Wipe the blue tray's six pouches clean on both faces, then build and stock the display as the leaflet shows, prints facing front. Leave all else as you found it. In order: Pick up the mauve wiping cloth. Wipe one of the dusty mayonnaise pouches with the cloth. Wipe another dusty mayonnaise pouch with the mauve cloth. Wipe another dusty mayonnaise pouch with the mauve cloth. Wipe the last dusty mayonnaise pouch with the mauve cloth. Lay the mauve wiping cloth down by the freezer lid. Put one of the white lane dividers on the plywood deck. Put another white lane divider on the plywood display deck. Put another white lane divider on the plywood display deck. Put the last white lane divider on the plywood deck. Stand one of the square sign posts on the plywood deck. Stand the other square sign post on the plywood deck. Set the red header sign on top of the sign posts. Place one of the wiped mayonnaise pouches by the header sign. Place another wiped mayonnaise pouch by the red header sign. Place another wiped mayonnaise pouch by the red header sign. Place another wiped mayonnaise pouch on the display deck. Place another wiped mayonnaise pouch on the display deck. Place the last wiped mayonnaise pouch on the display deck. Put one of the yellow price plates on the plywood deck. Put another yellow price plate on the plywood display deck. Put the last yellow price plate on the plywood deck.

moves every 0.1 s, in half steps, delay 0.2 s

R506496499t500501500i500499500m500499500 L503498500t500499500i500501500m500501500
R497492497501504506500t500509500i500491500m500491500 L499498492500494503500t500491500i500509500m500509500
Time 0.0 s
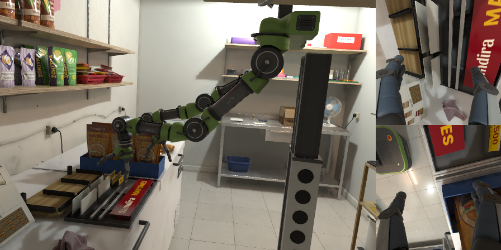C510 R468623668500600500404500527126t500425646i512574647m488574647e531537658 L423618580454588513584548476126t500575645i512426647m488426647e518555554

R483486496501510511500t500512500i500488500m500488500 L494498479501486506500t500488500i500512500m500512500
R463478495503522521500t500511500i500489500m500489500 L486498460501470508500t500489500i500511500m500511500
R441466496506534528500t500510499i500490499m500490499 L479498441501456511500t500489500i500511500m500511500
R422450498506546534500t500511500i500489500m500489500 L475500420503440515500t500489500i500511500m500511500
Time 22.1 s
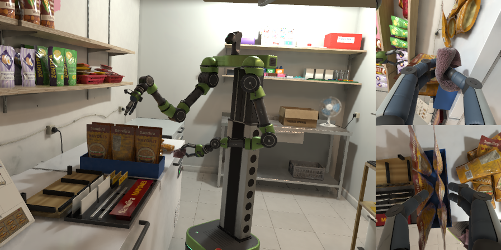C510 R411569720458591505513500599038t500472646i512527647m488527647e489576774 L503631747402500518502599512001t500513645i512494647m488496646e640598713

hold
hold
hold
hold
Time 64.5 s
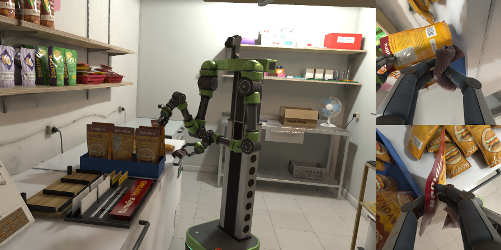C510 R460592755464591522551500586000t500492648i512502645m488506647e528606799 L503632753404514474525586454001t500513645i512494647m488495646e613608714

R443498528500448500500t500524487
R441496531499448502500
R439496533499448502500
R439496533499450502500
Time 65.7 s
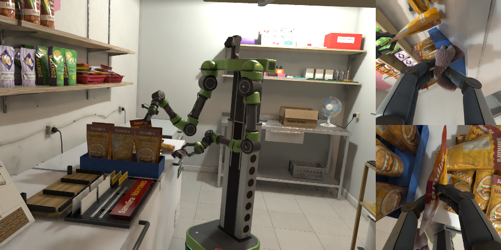C510 R432594768459591490478500597000t500492648i512502646m488507648e511603807 L503632753404514474525585454001t500513645i512494647m488495646e613608714

R502512501
R506520499
R506520499
R506512499
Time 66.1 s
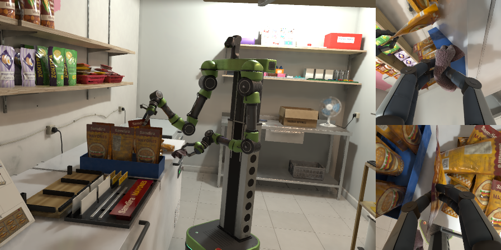C510 R430597768459591489475500597000t500492648i512503646m488507647e512603807 L503632753404514474525585454001t500513645i512494647m488495646e613608714

hold
hold
Ri500488494
hold
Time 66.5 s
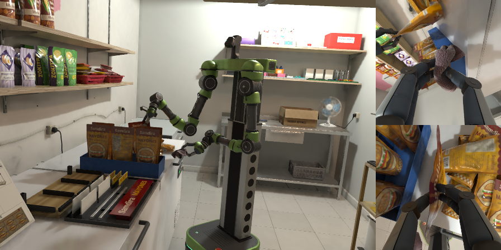C510 R431599768459591489475500597000t500492648i512503646m488507647e513603808 L503632753404514474525586454001t500513645i512494647m488495646e613608714

hold
hold
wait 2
R503502500t500521488i500490494m500486493
Rt500506494i500502498m500498497
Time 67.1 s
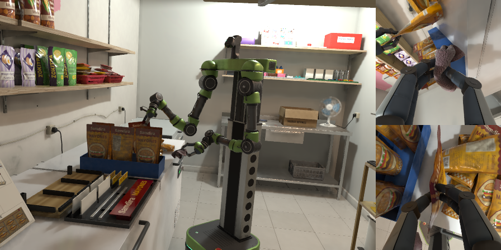C510 R431599768459591489475500597000t500493648i512503646m488507647e513603808 L503632753404514474525586454001t500513645i512494647m488495646e613608714

Rt500487498i500515500m500515499
Rt500481499i500521501m500517500
Rt500477500i500523501m500522500
Rt500482499i500518500m500514500
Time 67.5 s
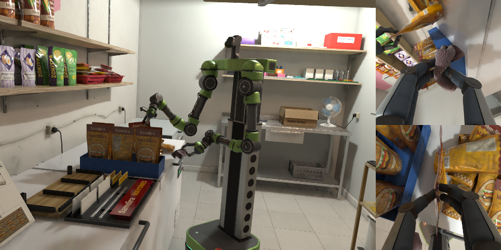C510 R431599768459591489475500597014t500484646i512515646m488516646e514603808 L503632753404514474525586454001t500513645i512494647m488495646e613608714

Rt500491500i500509500
Rt500497500i500503500
hold
Ri500499500
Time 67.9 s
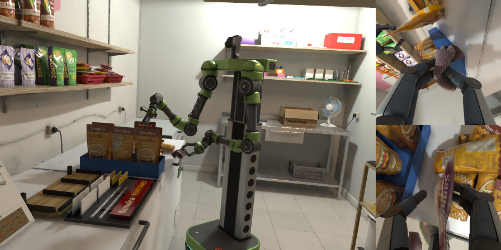C510 R431599768459591489475500597045t500468646i512531646m488530646e514603808 L503632753404514474525586454001t500513645i512494647m488495646e613608714

hold
hold
hold
hold
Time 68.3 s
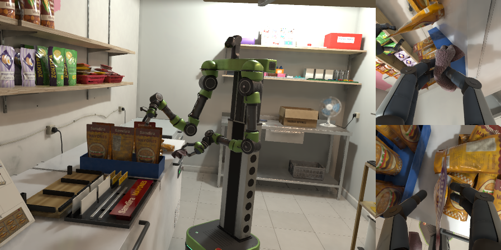C510 R431599768459591489475500597044t500468646i512530647m488530646e514604808 L503632753404514474525586454001t500513645i512494647m488495646e613608714

hold
hold
hold
hold
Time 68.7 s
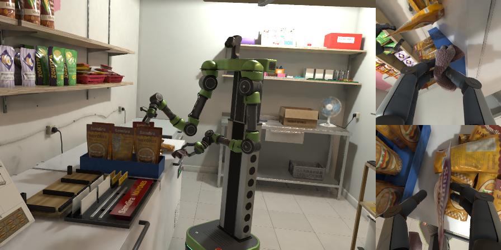C510 R431599768459591489475500597044t500468646i512530647m488530646e514604808 L503632753404514474525586454001t500513645i512494647m488495646e613608714

hold
R503494500
R509472502499498507500
R516446503496498515500
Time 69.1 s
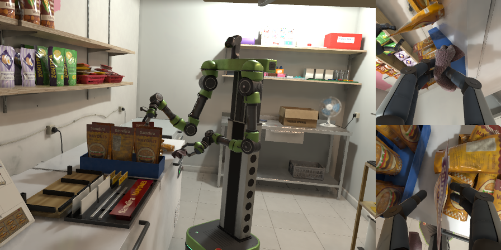C510 R431599768459591489475500597044t500468646i512530647m488530646e514603808 L503632753404514474525586454001t500513645i512494647m488495646e613608714

R522416505494500523500
R528396507493500528500
R529386503493500531500
R525386492491502529500t500503500i500497500m500497500
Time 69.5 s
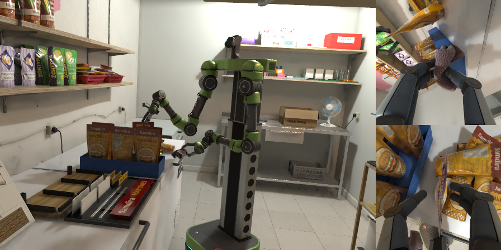C510 R433588769450585486474500597044t500468646i512530647m488530646e513603808 L503632753404514474525586454001t500513645i512494647m488495646e613608714

R504412457495508519500t500505499
R481444419498514506500t500503500
R462474389499518494500t500505499i500496500m500496500
R454490374500518490500t500500501i500499500m500499500
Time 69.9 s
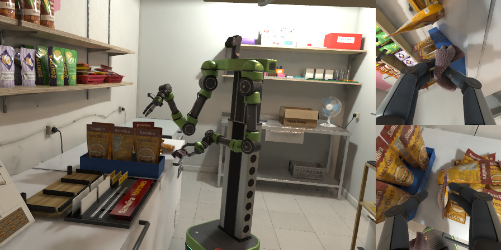C510 R434572764439578486478500597038t500472645i512528646m488528646e508601803 L503632753404514474524585454001t500513645i512494647m488495646e613608714

R452496370500520487500t500499500
R452498370500520487500i500501500
R452500370500520487500t500499500
R451500371500520487500
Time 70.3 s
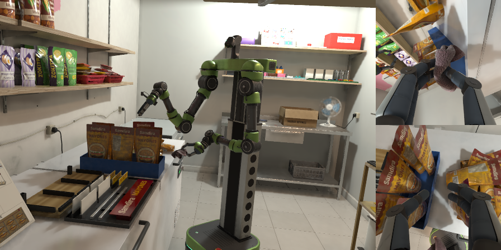C510 R426571743444583493489501599037t500472645i512526646m488526646e500594790 L503632753404514474525586454001t500513645i512494647m488495646e613608714

R451500371500520487500
R451500371499520486500
R451502371499520486500
R451502377500518487500
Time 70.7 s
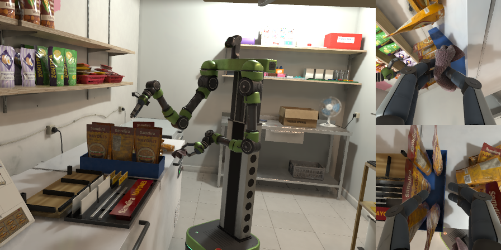C510 R417572721451587500501501600038t500472645i512527646m488526646e493584776 L503632753404514474525586454001t500513645i512494647m488495646e613608714

R459502396500516490500
R470500421499512492500
R483500455
hold
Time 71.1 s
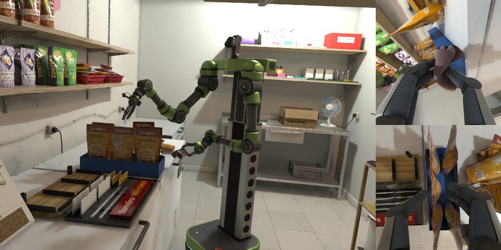C510 R410572703457590505511500599038t500472645i512527646m488526646e488572765 L503632753404514474525586454001t500513645i512494647m488495646e613608714

R498498496
R500500500500500500500
hold
R502500501
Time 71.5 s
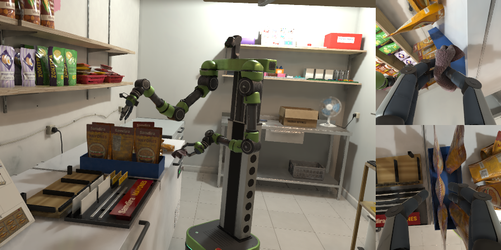C510 R409572700458591505512500599038t500472645i512527646m488526646e487569763 L503632753404514474524586454001t500513645i512494647m488495646e613608714

R502510501
R503530503
R503556503
R504578501
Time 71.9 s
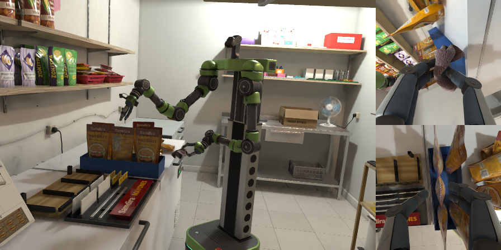C510 R408574700458591505512500599038t500472645i512527646m488526646e487570764 L503632753404514474525586454001t500513645i512494647m488495646e613608714

R504586501t500502500i500499500m500499500
R504584501t500507498i500495499m500495499
R504574501t500502500i500499500m500499500
R504564501t500507498i500494499m500494499
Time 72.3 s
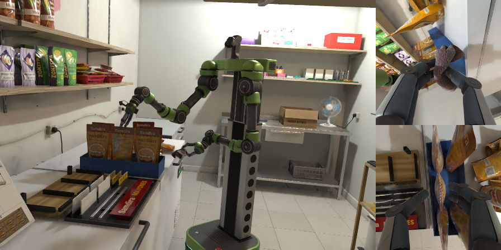C510 R409587700458591505512500599035t500474645i512526646m488525646e491576767 L503632753404514474525586454001t500513645i512494647m488495646e613608714

R504558501t500500501i500499501m500499501
R502550501t500504499i500497499m500497499
R502540501t500498501i500501500m500501500
Rm500501500
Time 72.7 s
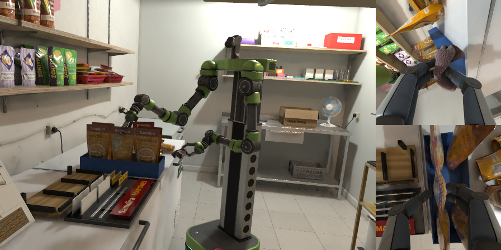C510 R409598700458591505512500599028t500477645i512522646m488522646e493580769 L503632753404514474525586454001t500513645i512494647m488495646e613608714

Ri500501501
Rm500501501
Rt500504501i500496501m500496501
Rt500504500i500495500
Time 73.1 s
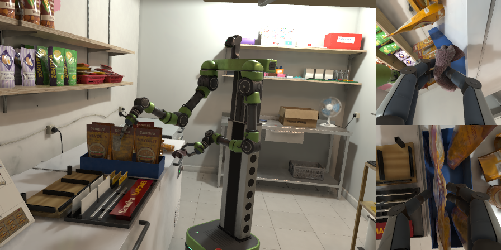C510 R409601700458591505512500599030t500476645i512523647m488523646e494580769 L503632753404514474525586454001t500513645i512494647m488495646e613608714

Rt500505500i500495500m500495500
Rt500506500i500494500m500494500
Ri500495500m500494500
Rt500505500i500495500m500494500
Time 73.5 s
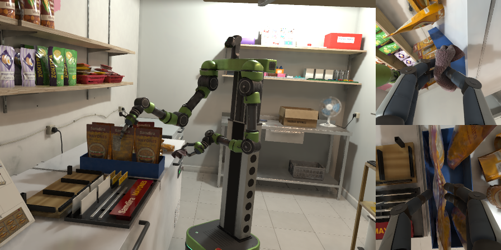C510 R409601700458591505512500599019t500481645i512518647m488518647e494580769 L503632753404514474525586454001t500513645i512494647m488495646e613608714

Rt500505500i500494500m500494500
Rt500505500i500494500m500494500
Rt500505500i500494500m500494500
Rt500506499i500494499m500493499
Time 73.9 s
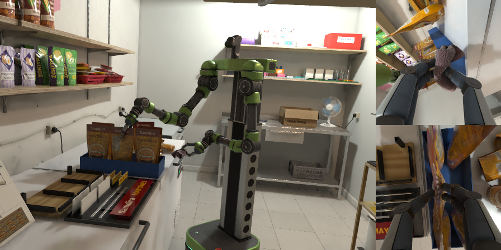C510 R409601700458591505512500599008t500487646i512511647m488512647e494580769 L503632753404514474525586454001t500513645i512494647m488495646e613608714

Rt500506499i500494499m500493499
Rt500506500i500494500m500492499
Rt500506500i500494500
Rt500501499i500493499m500492499
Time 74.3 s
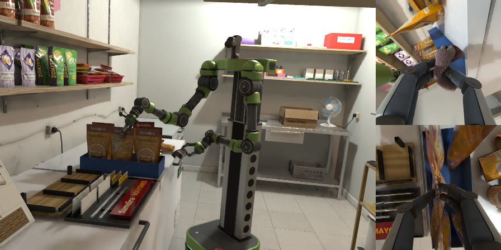C510 R409601700458591505512500599000t500490646i512507647m488508648e494580769 L503632753404514474525586454001t500513645i512494647m488495646e613608714

Rt500507497i500494497m500493497
Rt500514493i500490495m500488494
Rt500521490i500486493m500484492
Rt500521490i500485493m500483492
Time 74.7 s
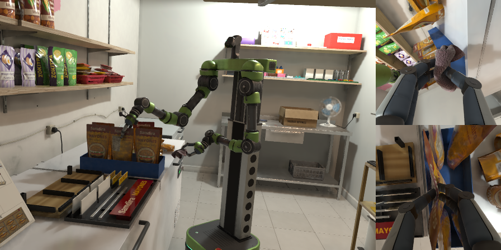C510 R409601700458591505512500599000t500491646i512504647m488505648e494580769 L503632753404514474525586454001t500513645i512494647m488495646e613608714

Rm500483492
hold
hold
hold
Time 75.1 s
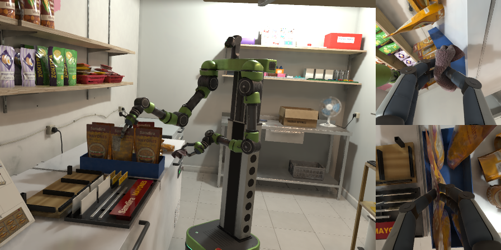C510 R409601700458591505512500599000t500492646i512505647m488506648e494580769 L503632753404514474525586454001t500513645i512494647m488495646e613608714

hold
R502496501 L501500498509504502500
R503488503 L501500496517510504500
R504458508 L502502491528516507500
R504426517 L503502487535520508500
R504396529 L503502487539524509500
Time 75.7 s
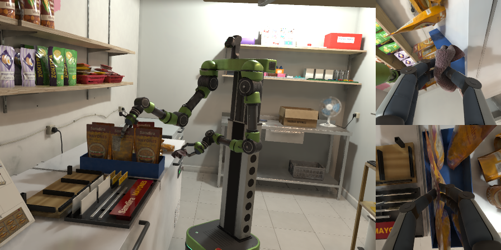C510 R409600700459591505512500599000t500493646i512505647m488506648e494580769 L503632753403514480521589460001t500513645i512494647m488495647e616607711

R508380543t500520489 L505500488541524510500
R513374563 L506500489542524512500
R516384581 L506500489542524512500
R515404598 L505500488542524512500
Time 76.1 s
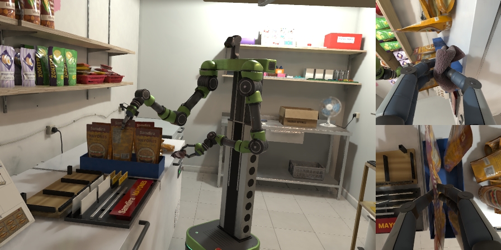C510 R410583706458591505512500599000t500492647i512502647m488505648e491578769 L503633750401512496512597480001t500512645i512494647m488495647e626605707

R519430612 L503502487542524512500
R527458618 L498502483542524512500
R540476616 L495502481544522510500
R555488600 L490500474545518508500
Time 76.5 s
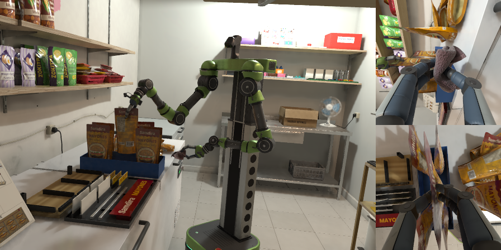C510 R412571723458591505512500599000t500491647i512501646m488505648e489580775 L503634749401505512506600503001t500512645i512494647m488495647e637602709

R571494584 L487502469546516507500
R586508563 L484502463548516508500
R599522543 L479502462548516508500
R615542524500490500500 L478500461549516507500
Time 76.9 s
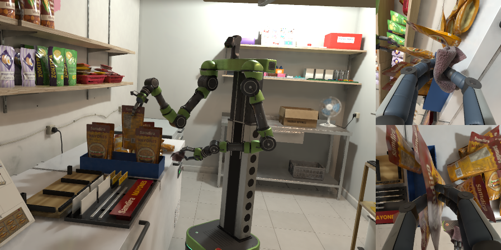C510 R424571740458591505512500599000t500491647i512501645m488505648e493587783 L500635743403496523504595531001t500512645i512494647m488494647e639602720

R626554511500480500500 L479500462549516507500
R630558509500470500500 L479498462549516507500
R629558510501462498500 L481500463546516507500
R621552520501456498500 L483500468540514505500
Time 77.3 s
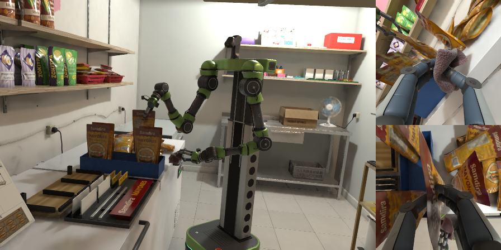C510 R441580741457590501503500600000t500491647i512500645m488504648e508598789 L497635737405488528505585553001t500512645i512494647m488494647e631605728

R609548528501450498500 L488500474530510504500
R593540535498450499500 L493498486519506502500
R578534541498448499500
R561526542498450499500t500523488
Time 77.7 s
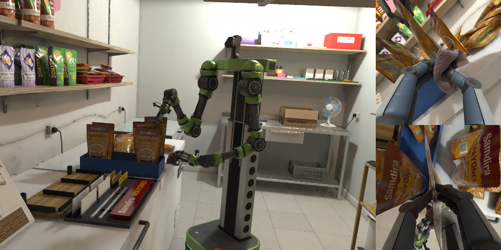C510 R461590746459590489473500596000t500490647i512500645m488504647e523605800 L494635732407479531507573568000t500512645i512494647m488494647e623607729

R545520540498454499500
R529514531500460500500
R518512522500466500500 L501500498
R510514513500478500500
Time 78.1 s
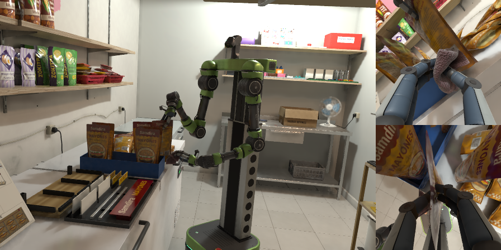C510 R468595751463590478449500586000t500490647i512500645m488504647e530607807 L494635733407479531507572569000t500512645i512494647m488494647e622607729

R506516508
R505518504
R506518502
R506512502
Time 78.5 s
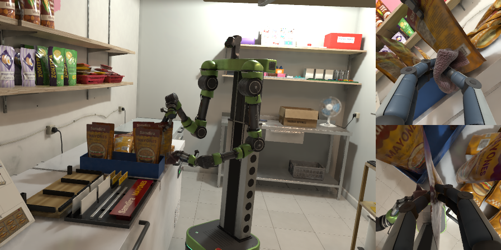C510 R468598753465590476443500582000t500490647i512500645m488504648e532608809 L494635732407479531507572569000t500512645i512494647m488494647e622607729

hold
hold
hold
hold
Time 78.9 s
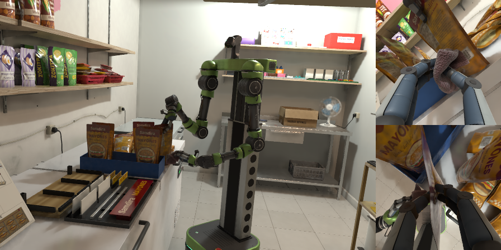C510 R469600753465591476443500582000t500490647i512501646m488504648e534608810 L494635732407479531507573569000t500512645i512494647m488494647e622607729

hold
hold
hold
R502494501 L485508509503504503500
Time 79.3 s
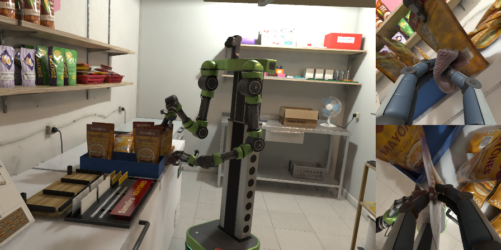C510 R469600753465591476443500582000t500490647i512501646m488504647e534608810 L494635732407479531507573569000t500512645i512494647m488494647e622607729

R503496500 L466518516506506508500
R503498500 L443530523510510513500
L429536527511512515500
R503496503 L426530530510512513500
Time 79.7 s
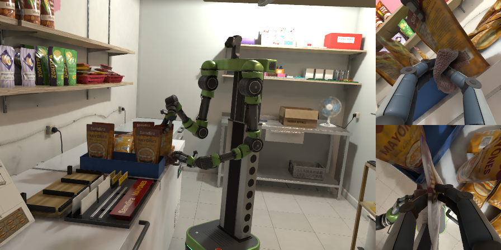C510 R468601752465590476443500582000t500490647i512501646m488504648e534608810 L489638734409475533506571570000t500512645i512494647m488494647e616608726

L433518531508512509500
L446504531505510504500
L457490527502508501500
L463458519500510500500
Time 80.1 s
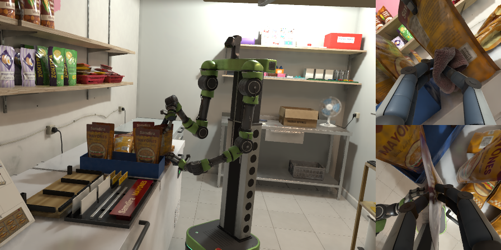C510 R468601753465590476443500582000t500490647i512501646m488504648e535608810 L477642739413467538507567573000t500512645i512494647m488494647e600609722

L467424512500512500500
L478388511500506500500
L493374518500498500500
L512396526500488500500
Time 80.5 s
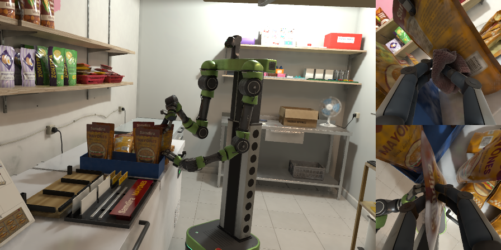C510 R468601753465590476443500582000t500491647i512501646m488504648e535608810 L472632742415468542511568573000t500512645i512494647m488494647e597608721

L527440530500482500500
L534508525502482501500
L533570517502484501500
L520616504502492501500
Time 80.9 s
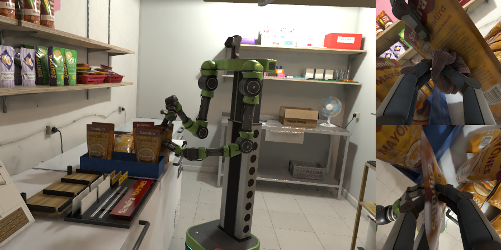C510 R468601753465591476443500582000t500491647i512501646m488505648e535608810 L474620746412468536505568573000t500511645i512494647m488494647e606609723

L506634492500500500500
L488606483500510500500
L477558478500518500500
L472484480500520500500
